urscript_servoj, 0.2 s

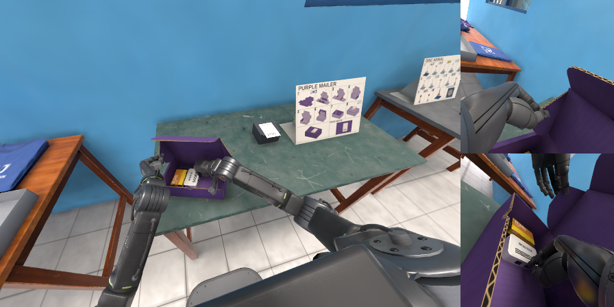R joints 28 23 -47 103 22 -52 6, 533 -8 821, 30 9 -95, 68 68 28, 0, tips 12 38 100, 21 43 106, 3 40 105, -10 43 103, -23 44 92. L joints 8 12 -26 121 -30 -62 118, 557 121 945, 81 -47 -35, -51 -86 0, 0, tips 22 -35 104, 14 -44 106, 6 -43 105, -10 -38 101, -22 -38 91. Torso joints 705. Base. Camera 129 -22 1374, 65 -19 -74, -27 -96 0
servoj([0.4812, 0.3931, -0.8193, 1.7950, 0.3825, -0.9104, 0.1096]) # right
rq_move(255) # right
set_thumb([0.012, 0.038, 0.100]) # right
set_index([0.021, 0.043, 0.106]) # right
set_middle([0.003, 0.040, 0.105]) # right
set_ring([-0.010, 0.043, 0.103]) # right
set_little([-0.023, 0.044, 0.092]) # right
servoj([0.1318, 0.2093, -0.4490, 2.1064, -0.5273, -1.0811, 2.0531]) # left
rq_move(255) # left
set_thumb([0.022, -0.035, 0.104]) # left
set_index([0.014, -0.044, 0.106]) # left
set_middle([0.006, -0.043, 0.105]) # left
set_ring([-0.010, -0.038, 0.101]) # left
set_little([-0.022, -0.038, 0.091]) # left
set_torso([0.705])
set_base([0.000, 0.000, 0.0000])

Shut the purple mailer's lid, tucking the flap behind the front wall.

servoj([0.4994, 0.4305, -0.8644, 1.8370, 0.3011, -1.0237, 0.0736]) # right
set_thumb([0.009, 0.035, 0.100]) # right
set_index([0.020, 0.042, 0.106]) # right
set_middle([0.004, 0.041, 0.105]) # right
set_little([-0.023, 0.043, 0.092]) # right
servoj([0.1308, 0.2088, -0.4471, 2.1074, -0.5228, -1.0804, 2.0555]) # left
set_thumb([0.025, -0.064, 0.086]) # left
set_index([0.017, -0.032, 0.101]) # left
set_middle([0.004, -0.033, 0.098]) # left
set_base([0.000, 0.000, -0.0001])
